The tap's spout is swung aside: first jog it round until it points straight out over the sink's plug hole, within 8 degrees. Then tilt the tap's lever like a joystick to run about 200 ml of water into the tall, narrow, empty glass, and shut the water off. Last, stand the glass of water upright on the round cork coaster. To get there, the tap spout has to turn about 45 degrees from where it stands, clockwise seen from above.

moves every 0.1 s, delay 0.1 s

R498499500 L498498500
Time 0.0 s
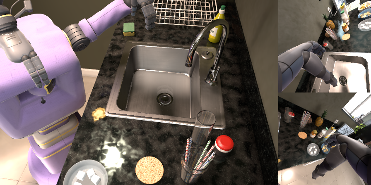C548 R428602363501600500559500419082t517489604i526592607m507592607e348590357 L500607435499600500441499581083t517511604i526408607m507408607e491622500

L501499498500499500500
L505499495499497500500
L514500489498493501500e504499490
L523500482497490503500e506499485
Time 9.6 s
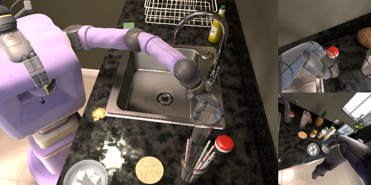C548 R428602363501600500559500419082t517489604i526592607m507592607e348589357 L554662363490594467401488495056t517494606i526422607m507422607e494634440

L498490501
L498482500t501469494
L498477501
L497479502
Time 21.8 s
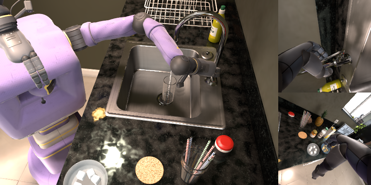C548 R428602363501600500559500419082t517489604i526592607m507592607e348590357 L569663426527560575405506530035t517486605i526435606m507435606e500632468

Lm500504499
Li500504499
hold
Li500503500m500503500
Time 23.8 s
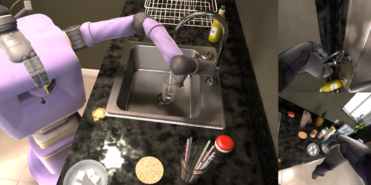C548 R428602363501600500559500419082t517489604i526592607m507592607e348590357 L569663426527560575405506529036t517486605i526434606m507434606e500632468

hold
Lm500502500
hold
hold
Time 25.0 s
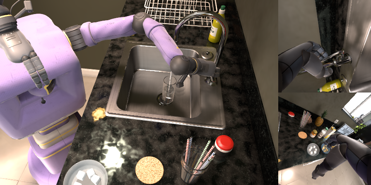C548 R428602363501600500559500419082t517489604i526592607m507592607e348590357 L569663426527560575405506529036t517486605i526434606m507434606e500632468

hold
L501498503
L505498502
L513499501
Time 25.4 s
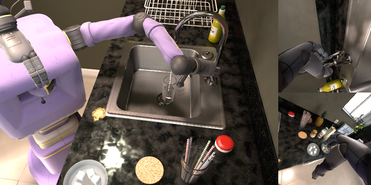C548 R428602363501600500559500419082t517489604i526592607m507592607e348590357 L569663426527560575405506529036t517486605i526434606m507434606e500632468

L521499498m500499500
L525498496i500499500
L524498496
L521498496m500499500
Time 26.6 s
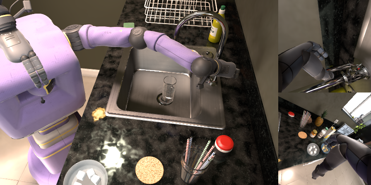C548 R427602363501600500559500419082t517489604i526592607m507592607e349590357 L587663424526560576404505528046t515496605i526434606m507434606e498638448

Lt505476498
Lt505474498
Lt505473497
Lt506471496
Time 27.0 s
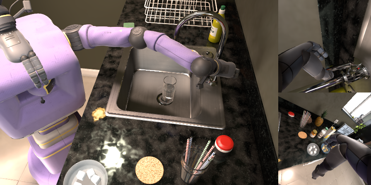C548 R427602363501600500559500419082t517489604i526592607m507592607e349590356 L587663424526560576404505529045t515495606i526434606m507434606e498638448

Lt506470496
Lt506469495
Lt506468494
Lt506467494
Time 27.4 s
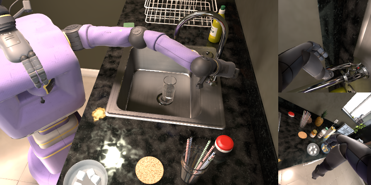C548 R427602363501600500559500419082t517489604i526592607m507592607e349590356 L587663424526560576404505528043t515493606i526434606m507434606e498638449

Lt507466493
L501499498t507465493
L496498497t507464492
L489497496t506476497i500488500m500488500
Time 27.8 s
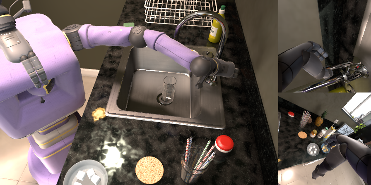C548 R427602363501600500559500419082t517489604i526592607m507592607e349590356 L586663424526560576404505528039t516489606i526434606m507434606e499637449

L482494493t506481498
L478489486t506488499e499489502
L479483477t505495499e495488486
L480484478498499500500t501506501i500498500m500498500
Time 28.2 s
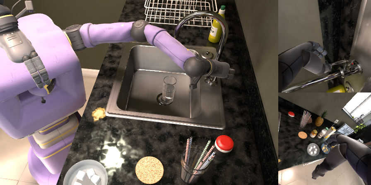C548 R428602363501600500559500419082t517489604i526592607m507592607e349590356 L579660421527560575405506529035t521473605i526423606m507423606e499634455

L478494484495497501500t497530502i500487500m500487500
L473506489491496502500t496533500i500486500m500486500
L465518491487495503500t496528497
L460525492484494503500
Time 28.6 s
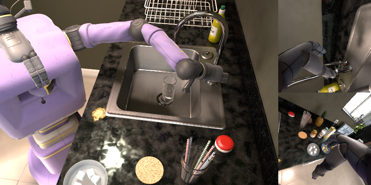C548 R428602363501600500559500419082t517489604i526592607m507592607e348590357 L569661413522568570403506524074t519501607i526411607m507411607e498631453

L459527492483493503500i500498500m500498500
L458528493483493504500e504506515
L458528493484493504500
L460526496484493504500
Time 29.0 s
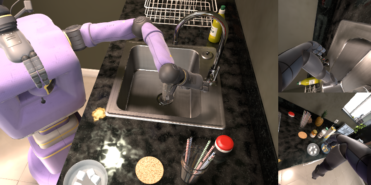C548 R428602363501600500559500419082t517489604i526592607m507592607e348590357 L551674410512584553401506513083t517511604i526408607m507408607e501634463

L464525501483493504500
L470522509483493504500
L477517520484493504500
L485513531484493504500
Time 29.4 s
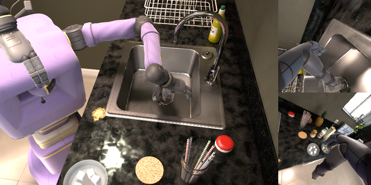C548 R428602363501600500559500419082t517489604i526592607m507592607e348589357 L536686411502595531400502502083t517511604i526408607m507408607e502639473

L492509541483493504500
L498506548484493504500
L501505554484493503500
L502504552485494503500
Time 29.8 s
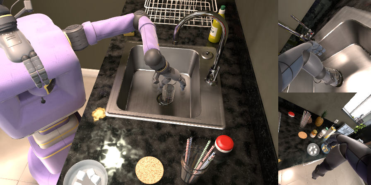C548 R428602363501600500559500419082t517489604i526592607m507592607e348589357 L534690429494600507400495492083t517511604i526408607m507408607e499647497

L502503547487495503500
L501501537490496502500
L500501525493497501500e482512521
L500500513497498501500e492508508
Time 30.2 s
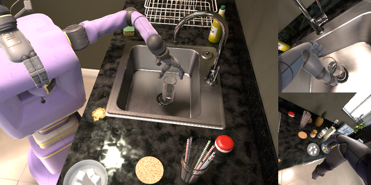C548 R428602363501600500559500419082t517489604i526592607m507592607e348590356 L535692447491599487402489486083t517511604i526408607m507408607e487655519

L499499505
L499498502500500500500
hold
hold
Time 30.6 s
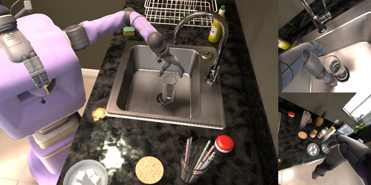C548 R428602363501600500559500419082t517489604i526592607m507592607e348590356 L536692450490598485402488485083t517511604i526408607m507408607e484657522

hold
hold
L499498499
hold
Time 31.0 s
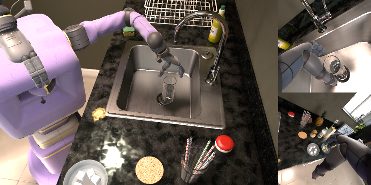C548 R428602363501600500559500419082t517489604i526592607m507592607e348590356 L536692449490598486402488485083t517511604i526408607m507408607e484657522

hold
hold
hold
hold
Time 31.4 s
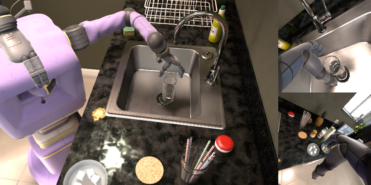C548 R428602363501600500559500419082t517489604i526592607m507592607e348590356 L536692449490598486402488485083t517511604i526408607m507408607e484657522

hold
hold
hold
hold
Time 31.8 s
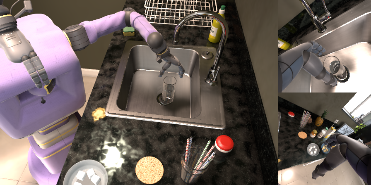C548 R428602363501600500559500419082t517489604i526592607m507592607e348590356 L536692449490598486402488485083t517511604i526408607m507408607e484657522

hold
hold
hold
hold
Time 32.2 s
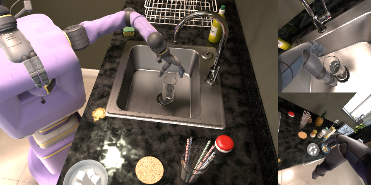C548 R428602363501600500559500419082t517489604i526592607m507592607e348590356 L536692449490598486402488485083t517511604i526408607m507408607e484657522

hold
hold
hold
hold
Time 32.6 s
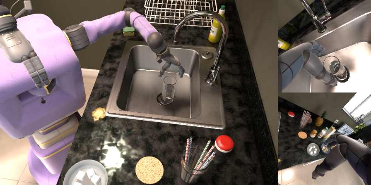C548 R428602363501600500559500419082t517489604i526592607m507592607e348590356 L536692449490598486402488485083t517511604i526408607m507408607e484657522

hold
hold
hold
hold
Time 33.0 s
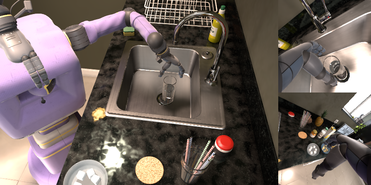C548 R428602363501600500559500419082t517489604i526592607m507592607e348590356 L536692449490598486402488485083t517511604i526408607m507408607e484657522

hold
hold
hold
hold
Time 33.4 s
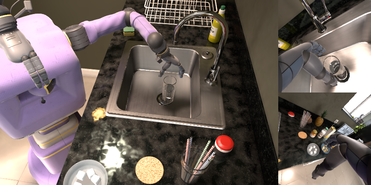C548 R428602363501600500559500419082t517489604i526592607m507592607e348590356 L536692449490598486402488485083t517511604i526408607m507408607e484657522

hold
hold
hold
hold
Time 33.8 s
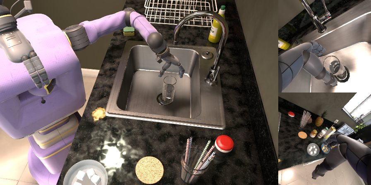C548 R428602363501600500559500419082t517489604i526592607m507592607e348590356 L536692449490598486402488485083t517511604i526408607m507408607e484657522

hold
hold
hold
hold
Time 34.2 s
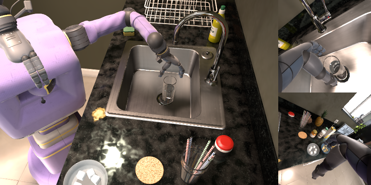C548 R428602363501600500559500419082t517489604i526592607m507592607e348590356 L536692449490598486402488485083t517511604i526408607m507408607e484657522

hold
hold
hold
hold
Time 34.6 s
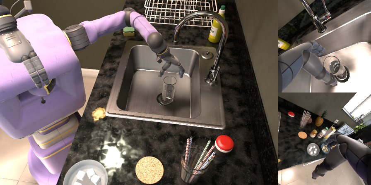C548 R428602363501600500559500419082t517489604i526592607m507592607e348590356 L536692449490598486402488485083t517511604i526408607m507408607e484657522

L499502500
L499506499
L498512499
L498517498t500495502i500505500m500505500
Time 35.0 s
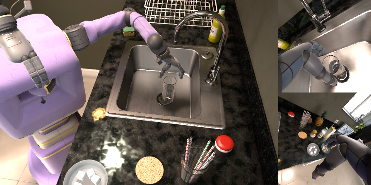C548 R428602363501600500559500419082t517489604i526592607m507592607e348590356 L536695449490598486402488485083t517511604i526408607m507408607e484657522

L498519498
L498519498i500505500m500505500
L498514499t500494501i500501500m500500501
L498508499t500487502i500506501m500502501
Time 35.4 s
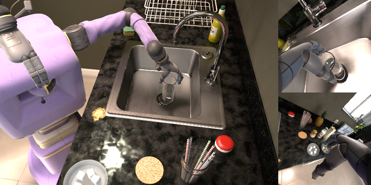C548 R428602363501600500559500419082t517489604i526592607m507592607e348590356 L535704448490598486402488485078t517506606i526413607m507413607e485657521

L499502499t500497501i500503500m500502500
L499500500t500493501i500509500m500504500
Lt500507498i500499499m500499499
Lt500507498i500504499m500504499
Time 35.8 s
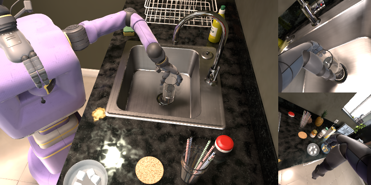C548 R428602363501600500559500419082t517489604i526592607m507592607e348590356 L535705448490598486402488485066t517499607i526417607m507417607e485657521

Li500511500m500511500
Li500512500m500512500
Lt500493501i500503500m500501500
Lt500478502i500507499m500501500
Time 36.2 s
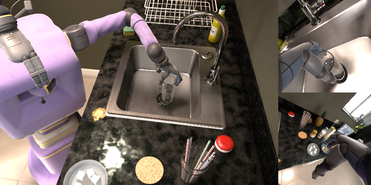C548 R428602363501600500559500419082t517489604i526592607m507592607e348590356 L536706448490598486402488485066t517507605i526425607m507425607e485657521

Lt501466501i500515498m500505500
L499497500t501468499i500521497m500510500
L499495500t502471496i500526494m500515498
L499490500
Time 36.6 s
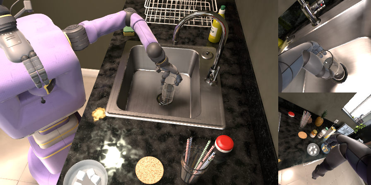C548 R428602363501600500559500419082t517489604i526592607m507592607e348590356 L535705448490598486402488485056t517494607i526422607m507422607e485657521

L499482500
L499476500
L499478500
L499484500
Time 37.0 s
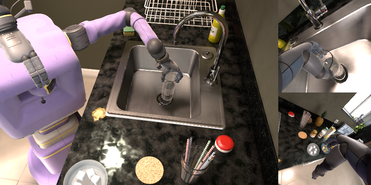C548 R428602363501600500559500419082t517489604i526592607m507592607e348590356 L536699448490598486402488485055t517495606i526423607m507423607e485656521

L499491501
L498495500
hold
hold
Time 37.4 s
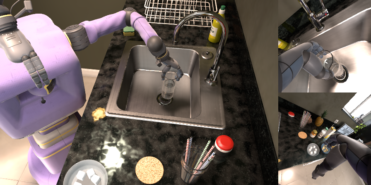C548 R428602363501600500559500419082t517489604i526592607m507592607e348590356 L536696448490598486402488485055t517495606i526424607m507423607e485656521

L497494498
L496490494500501500500
L493483489499502500500
L490476484499502500500
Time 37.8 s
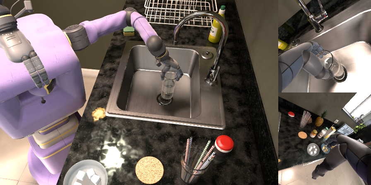C548 R428602363501600500559500419082t517489604i526592607m507592607e348590356 L535694446490598486402488486055t517495606i526423607m507423607e485656520

L486470478500503500500
L484465473500504499500
L483463471500504500500
L482462470500505500500
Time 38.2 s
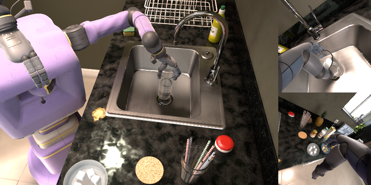C548 R428602363501600500559500419082t517489604i526592607m507592607e348590356 L529682436490598486401488491055t517495606i526424607m507423607e490652514

L482461470500505500500
Re503501500 L482462469500505500500e513478471
L484465467500505500500e512477469
L485467464499506499500e510477465
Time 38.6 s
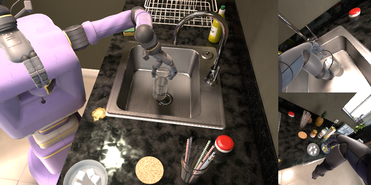C548 R428602363501600500559500419082t517489604i526592607m507592607e348590356 L522668424488598487401488498055t517495606i526424607m507424607e496645503

L486472460500507500500e508476464
L487476458500508500500
L489480456500509500500
L491484454499509499500
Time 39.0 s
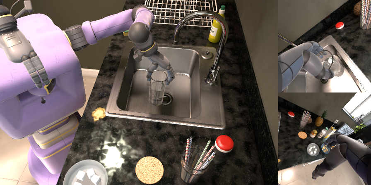C548 R428602363501600500559500419082t517489604i526592607m507592607e348590356 L515656404487598488401488510055t517495606i526424607m507424607e499634487

L492488453499509499500
L493491452500510499500
L494492452500510500500e496490457
L494493452499510500500e493489458
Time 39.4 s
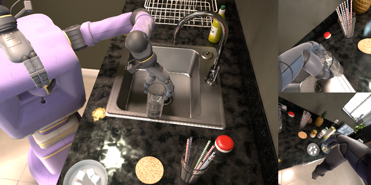C548 R428602363501600500559500419082t517489604i526592607m507592607e348590356 L512652383486599491404489525055t517495606i526424607m507424607e499629469

L494494452499510499500
L493494452500510499500
L493496452500510499500
L492498452499509499500
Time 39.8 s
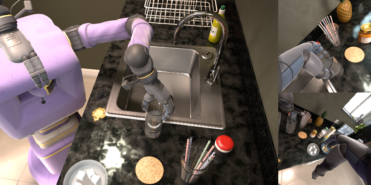C548 R428602363501600500559500419082t517489604i526592607m507592607e349590357 L510650361485599493409489539055t517495606i526424607m507424607e495625451

L492500453499509499500
L492501455499509500500
L493502463500507500500
L494502470500505499500
